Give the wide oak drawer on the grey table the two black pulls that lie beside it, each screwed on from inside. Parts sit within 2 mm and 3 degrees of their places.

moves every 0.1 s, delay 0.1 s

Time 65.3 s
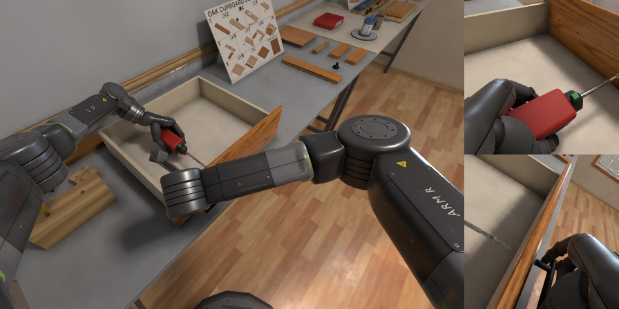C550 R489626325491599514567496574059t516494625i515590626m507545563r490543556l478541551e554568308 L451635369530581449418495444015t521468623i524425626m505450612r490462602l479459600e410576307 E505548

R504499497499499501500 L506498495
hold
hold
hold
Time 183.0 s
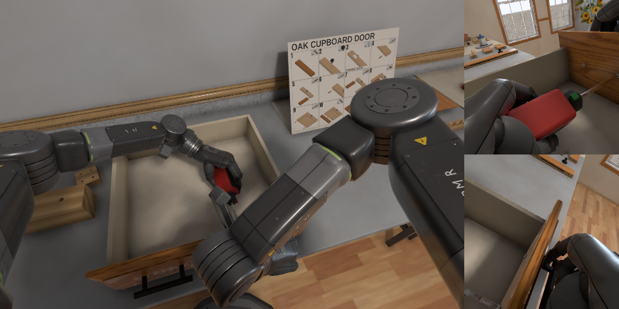C550 R517626290493598521596500529058t515495624i514590625m507545563r489543556l478542551e555554310 L496634331529582450406533498015t521468623i524426626m505451611r490463602l478460600e409575307 E505548

hold
L503499493
hold
hold
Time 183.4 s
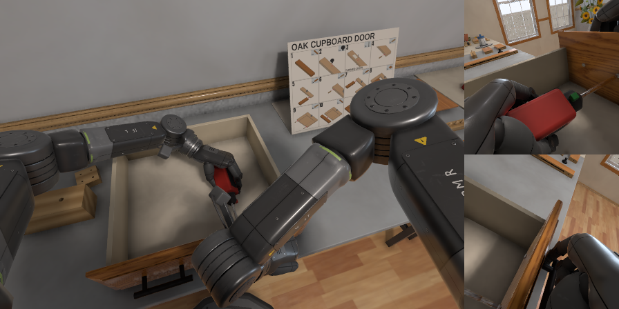C550 R517626290493598521596500529058t515495624i514590625m507545563r489543556l478542551e555554310 L496634331529582450406533498015t521468623i524426626m505451611r490463602l478460600e409575307 E505548

L503499493
hold
hold
L503499493
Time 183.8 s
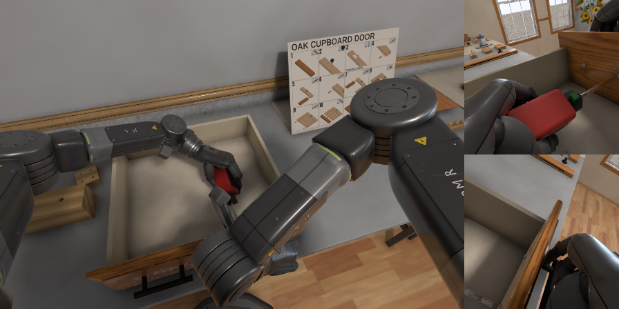C550 R517626290493598521596500529058t515495624i514590625m507545563r489543556l478542551e555554310 L496634331529582450406533498015t521468623i524426626m505451611r490463602l478460600e409575307 E505548

hold
hold
hold
hold
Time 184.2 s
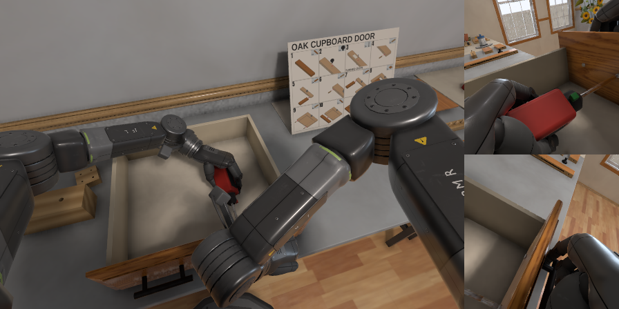C550 R517626290493598521596500529058t515495624i514590625m507545563r489543556l478542551e555554310 L496634330529582450405533498015t521468623i524426626m505451611r490463602l478460600e409575307 E505548

hold
hold
hold
hold
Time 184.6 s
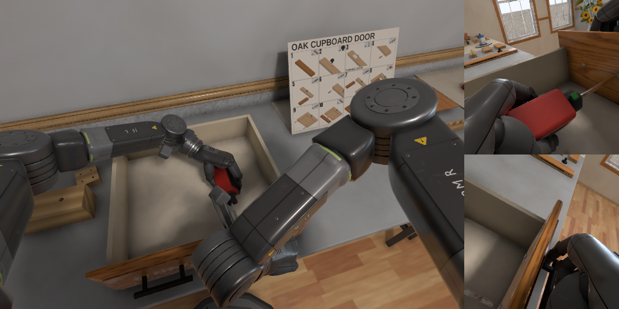C550 R517626290493598521596500529058t515495624i514590625m507545563r489543556l478542551e555554310 L496635330529582450405532498015t521468623i524426626m505451611r490463602l478460600e409575307 E505548

hold
hold
hold
L504499492
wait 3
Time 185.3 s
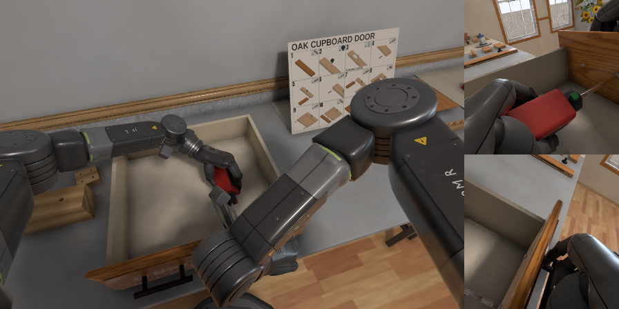C550 R517626290493598521596500529058t515495624i514590625m507545563r489543556l478542551e555554309 L496635330529582450405532498015t521468623i524426626m505451611r490463602l478460600e409575307 E505548

hold
hold
hold
hold
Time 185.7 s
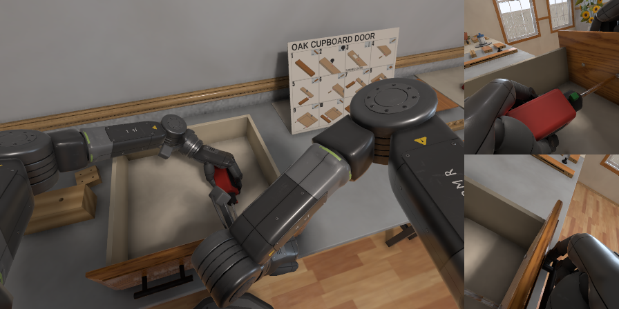C550 R517626290493598521596500529058t515495624i514590625m507545563r489543556l478542551e555554309 L496635330529582450405532498015t521468623i524426626m505451611r490463602l478460600e409575307 E505548

hold
hold
hold
hold
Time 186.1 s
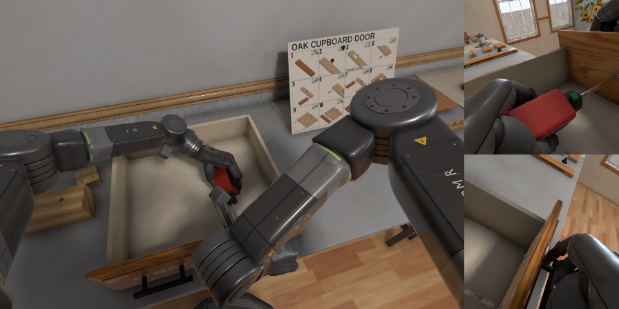C550 R517626290493598521596500529058t515495624i514590625m507545563r489543556l478542551e555554309 L496634330529582450405532498015t521468623i524426626m505451611r490463602l478460600e409575307 E505548

hold
Rt503514502i501486501 L501499500
R501499500t500501500i500499500 L499496506
R501499499t500499500i500501500 L495483510504500501500
Rt500499500i500501500 L489467511507499503500
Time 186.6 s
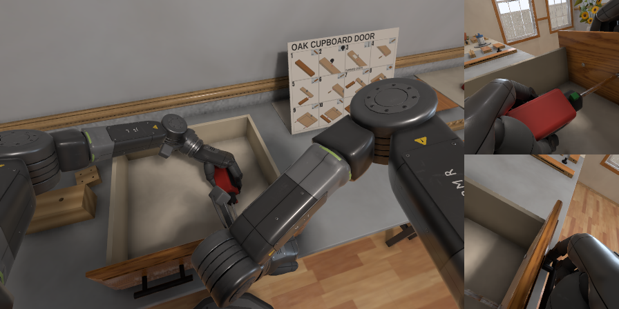C550 R517626290493597522596500529060t514493623i513591625m507545563r489543556l478542551e555554310 L495634332529582450405532499015t521468623i524426626m505451611r490463602l478460600e409574308 E505548

R501498498t500499500i500502500 L480455513511497506500
R501497498t500498500i500503500 L470454516515496508500
R501492497t501494499i501510499m500499504r500498504l500499503 L463457519518496509500
R501486497t501495499i502513498m500498507r500499503 L460462520518496510500
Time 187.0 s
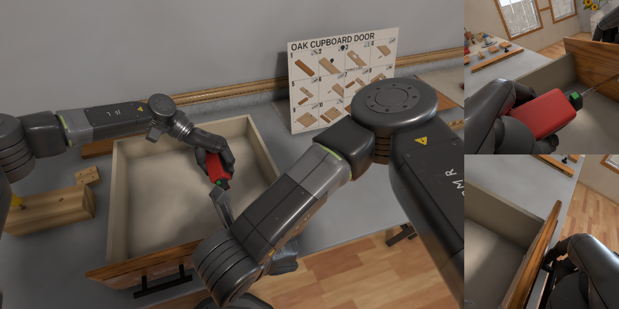C550 R517625290493597521596500529063t514491623i513593625m507545563r489543556l478542551e555554310 L488622337524589461404526499015t521468623i524426626m505451611r490463602l478460600e401563307 E505548

R502479496t501498500m500499509r500498507l501498506e500479500 L459467521518496510500
R503473495e498471499 L459470521518496511500
R503468491i500501500m500501504r500500504l500500503e496467498 L458472521518496511500
R503467488r500500502l500500502e500472499 L458473520518496511500
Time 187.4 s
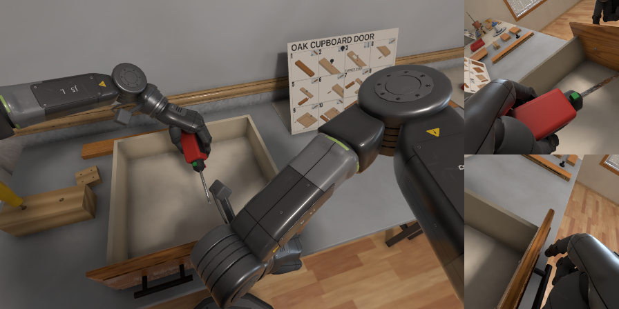C550 R517617289493597521596501529073t515487623i515606623m507543572r490541563l479539557e555545310 L470609347512598488401512499015t521468623i524426626m505451611r490463602l478460600e389549299 E505548

R504471489m500500502r500500502e499477497 L457474519518496510500
R503478492 L457474518519496510500
R502488496l501500501e499484498 L457473516518496511500
Rr500499501e497489498 L458473514518496511500
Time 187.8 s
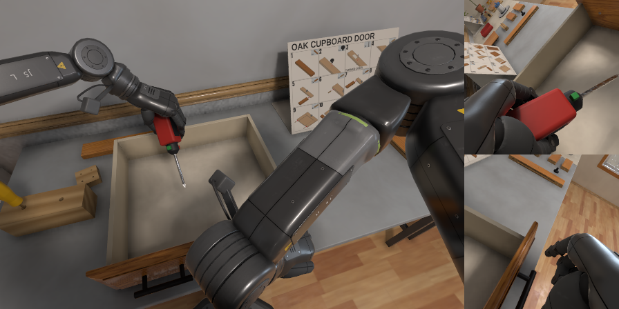C550 R518608286493597521596501529072t515487623i515606624m507543574r490541565l478539559e555537309 L454600356499599512400500495015t521468623i524426626m505451611r490463602l478460600e382542291 E505548

R501499499 L457470512518496511500
L456468509519496510500
L456465503519496510500
L455463498519496509500
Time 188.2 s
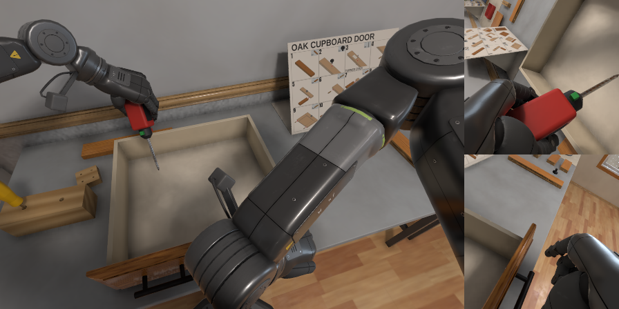C550 R518607286493597521596501529072t515487623i515606624m507543574r490540566l479539559e554535308 L436589361485593534401489488015t521468623i524426626m505451611r490463602l478460600e375540280 E505548

L454464494518496509500
L453469493518495509500
L452481498518495510500
L453494505518495510500
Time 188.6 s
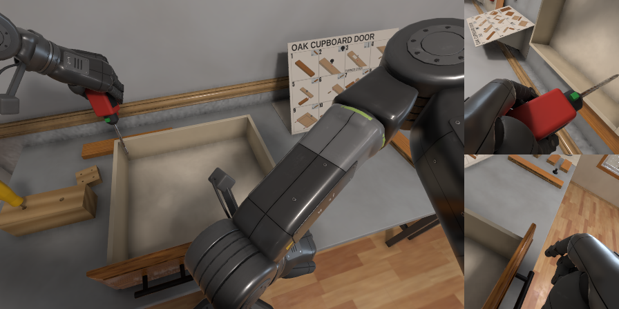C550 R519607286493597521596501529072t515487623i515606624m507543574r490540566l479539559e555535309 L418577361473580554404482478015t521468623i524426626m505451611r490463602l478460600e367543266 E505548

L457505511517495510500
L462510514516495509500
L473509511513496508500
L484506507510497506500
